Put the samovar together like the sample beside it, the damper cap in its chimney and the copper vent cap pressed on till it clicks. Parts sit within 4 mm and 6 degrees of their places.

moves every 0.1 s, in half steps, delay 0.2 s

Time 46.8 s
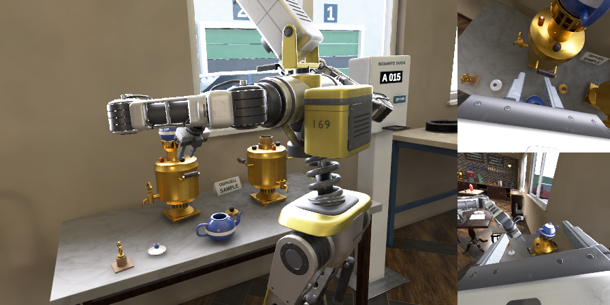C513 R530499546401507486484463592110e642538549 L455569525462581545577500564036e435521441

B500500506
B500500508
B500500509
B500500510
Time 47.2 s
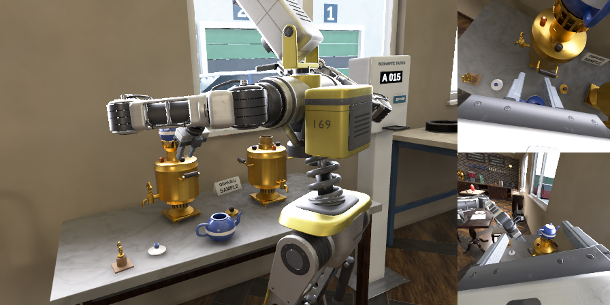C513 R529499546402507484482463591110e641538550 L454569523461581545575500566036e435521439

B500500512
B500500513
B500500513
B500500514
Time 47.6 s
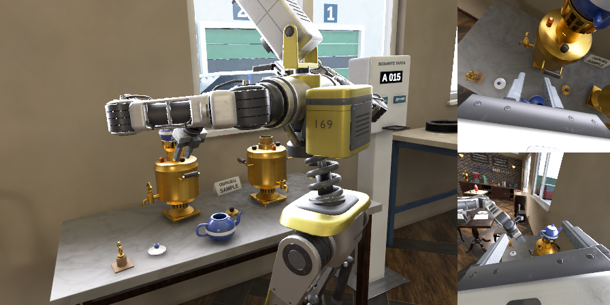C513 R526499545402507481479463591110e638538553 L452569520460581543573500568036e436521435

B500500516
B500500516
B500500517
B500500517
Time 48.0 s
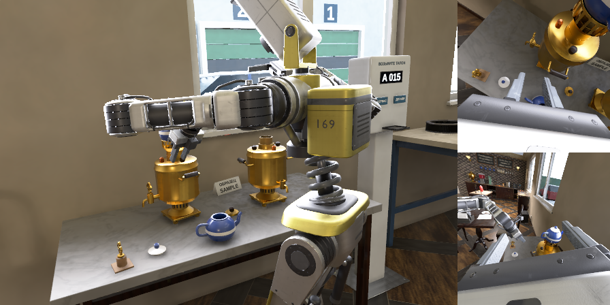C513 R522499543403507476475463590110e633538557 L449569515458581541570500571036e437521429

B500500517
B500500517
B500500518
B500500518
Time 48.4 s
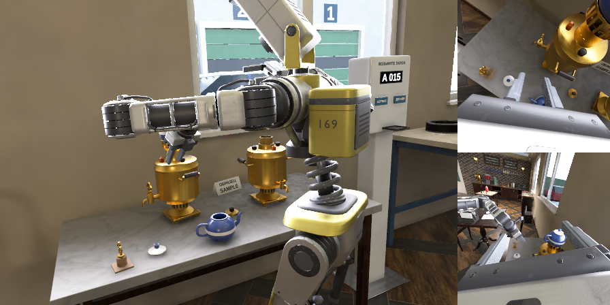C513 R517499541405507471471463588110e628538561 L446569509456581539566500575036e439521423

B500500518
B500500517
B500500516
B500500516
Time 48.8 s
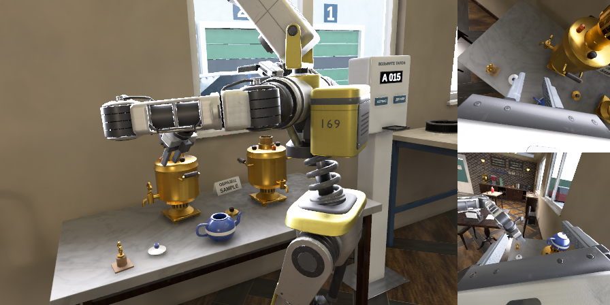C513 R513499539406507466466463586110e622538564 L443569503454581537562500578036e440521417

B500500515
B500500514
B500500513
B500500513
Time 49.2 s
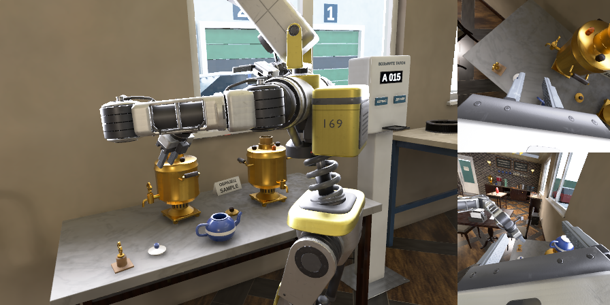C513 R509499537408507462462463585110e617538567 L441569498452581535558500581036e442521411

B500500512
B500500510
B500500508
B500500507
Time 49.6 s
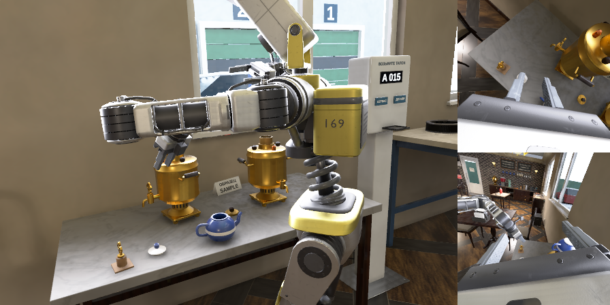C513 R506499535409507458459463583110e613538569 L440569494451581533555500583036e444521407

B500500506
B500500504
B500500502
hold
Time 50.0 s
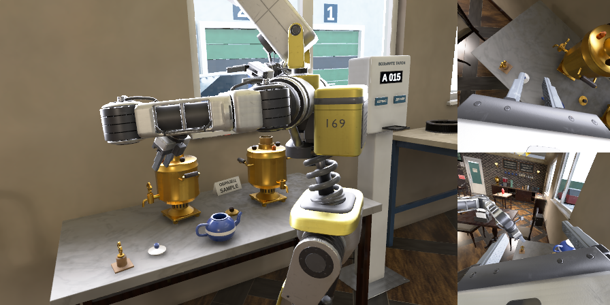C513 R505499534410507457457463583110e611538570 L439569492450581532554500584036e445521405

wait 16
B500500501
B498500507
B495500515
B492500523
B490500531
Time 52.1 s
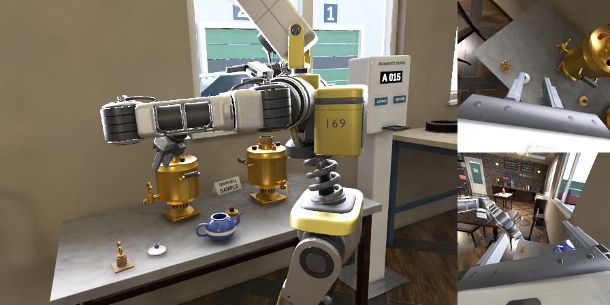C513 R504499533411507456456463582110e609538571 L439569490450581531553500585036e447521403

L500500498 B488499539
R498500500 B485499546
B483499553
R500500498 L500500498 B481499559
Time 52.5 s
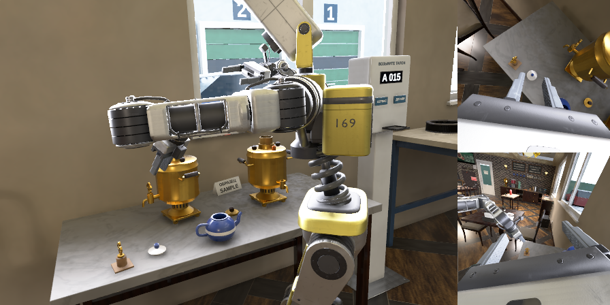C513 R500499526416507447448463577110e600538574 L441569476447581526544500590036e458521388

B479499565
B478499569
B477499573
B475498577
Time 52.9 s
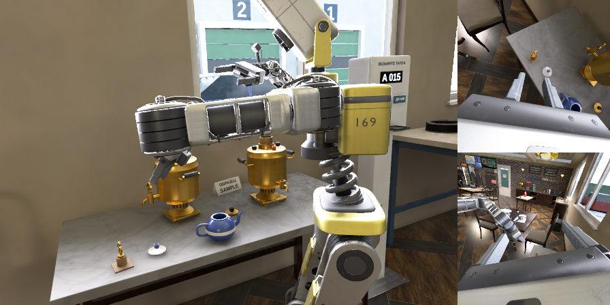C513 R496499511427507432435463566110e585538577 L447569451443581516527500596036e481521367

B474498580
B474498582
B474498583
B473498583
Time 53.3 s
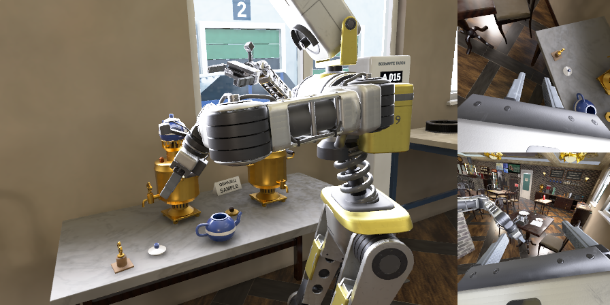C513 R495499492445507417421463549110e566537577 L461569422441581502503500600036e515521348

B473498582
B474498580
R500500500 L500500500 B475498578
B476498575
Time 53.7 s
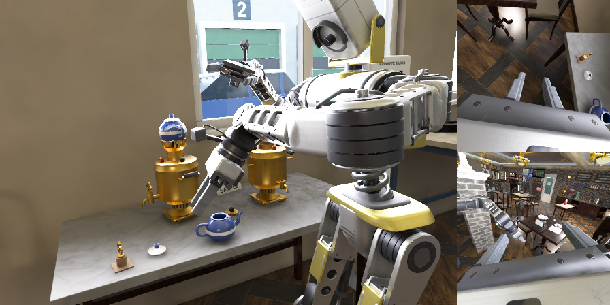C513 R499499471467507406411463528110e546537572 L484569395442581488479500598036e554521338

B478498572
B479499567
B481499561
B482499555
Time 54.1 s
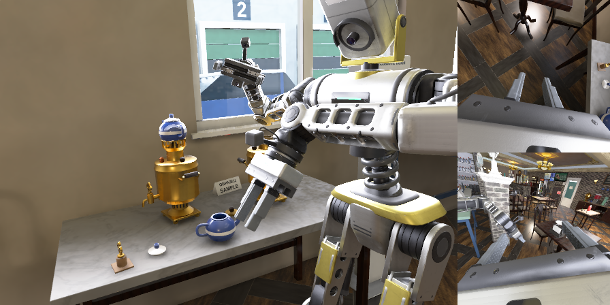C513 R507499455489507401407463508110e530537563 L509569377447581475457500590036e589521336

R500500502 B484499549
B487500542
L498500500 B489500534
R498500500 L498500500 B492500526
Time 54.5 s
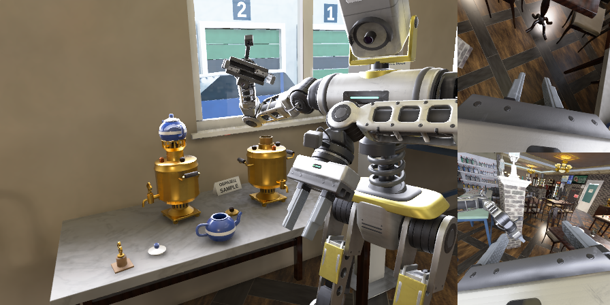C513 R515499444505507400407463493110e521538555 L529569368451581467443500582036e613521340

B494500518
R498500502 L498500502 B497500510
B497500501
R500500502 B492500488
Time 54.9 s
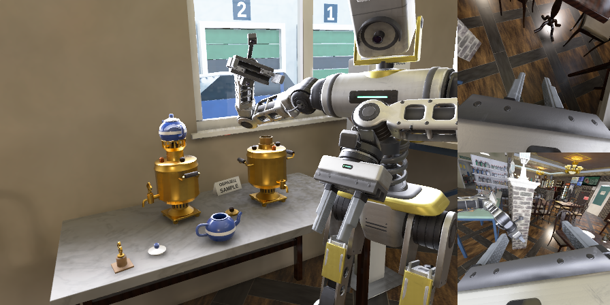C513 R518499440512507401408463486110e518538552 L538569364454581463438500578036e622521342

B483500474
R503498505 L501498504 B473501461
R501498504 B464502449
L500498502 B458502439
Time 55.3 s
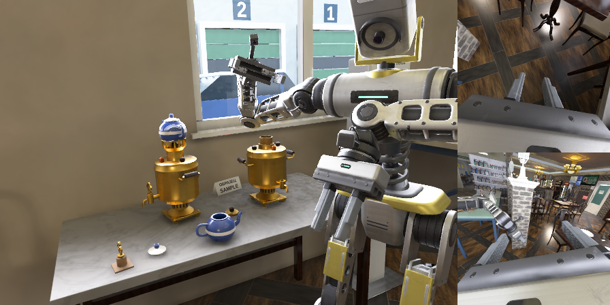C513 R521499448507507401407463491110e529538562 L536569371452581466441500581036e618521346

R502500502 B453502432
B450503428
L502500502 B449504426
L502500500 B451504427
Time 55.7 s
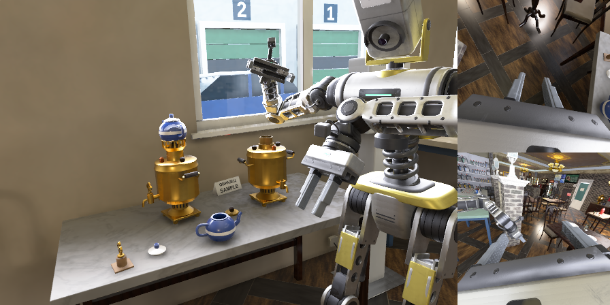C513 R534499477488507401407463508110e566538589 L535569399447581475458500591036e610521359

B454503431
B458502438
B464502448
L500500498 B472502460
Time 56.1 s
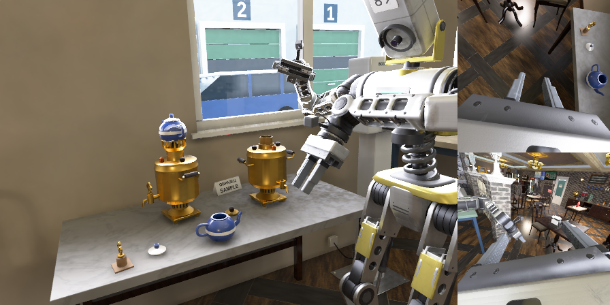C513 R555499506467507406411463528110e609538608 L539569429443581487478500598036e604521374

B482501473
B492500487
R497502497 L497502497
hold
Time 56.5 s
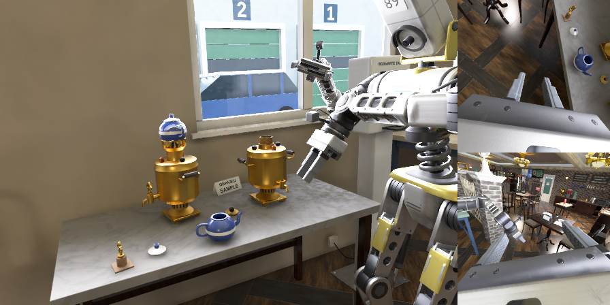C513 R569499518457507410415463537110e628538613 L545569444441581493489500599036e603521380

L500500498
hold
hold
hold
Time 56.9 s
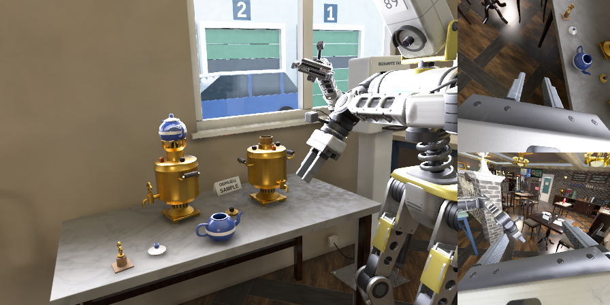C513 R568499518457507410415463537110e628538612 L544569443441581494489500599036e603521380

R498506528503504497500
R495512558506510491500
R493516587509516488500
R492520603511518486500
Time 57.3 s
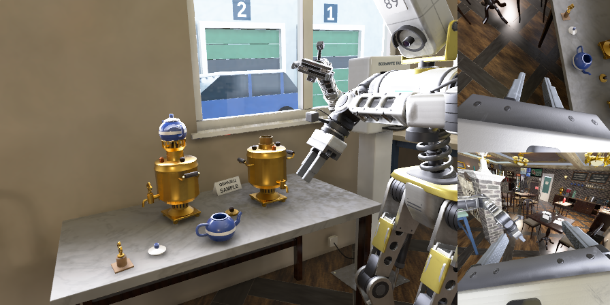C513 R568500522456509411415464539110e630542611 L544569443441581494489500599036e603521380

R490522610512520484500e531526488
R488524612512522482500
R488526612512524482500
R488528612510524484500
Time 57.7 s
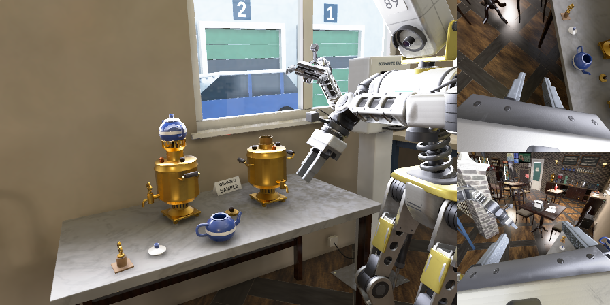C513 R566504544445521419418470548110e637549609 L544569443441581494489500599036e603521380

R488532612510524482500e519500498
R486536612510526482500e522494501
R486538610508528481500
R487544608506530481500
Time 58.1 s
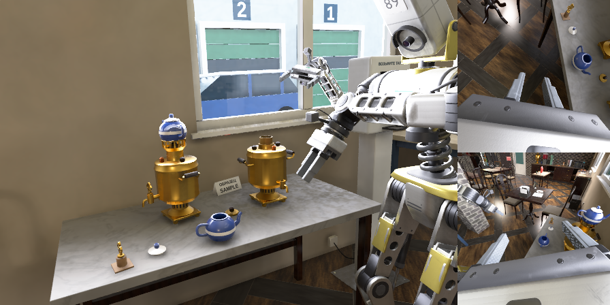C513 R563510568436535432424476560110e641550608 L544569443441581494489500599036e603521380

R487550606506530481500
R487554604506530483500
R486560599506530483500e521494498
R487566595504530480500
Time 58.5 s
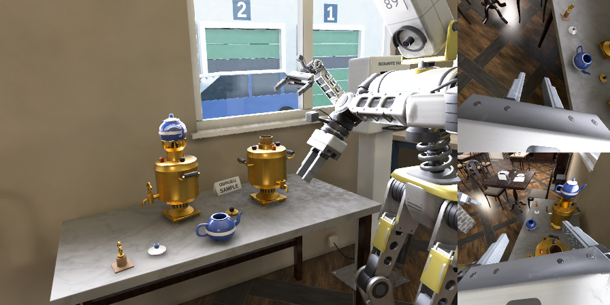C513 R560520591428547448435483574110e645550608 L544569443441581494489500599036e603521380

R490570592502532482500
R489576586501532484500
R490582582501530484500
R491584578501530484500
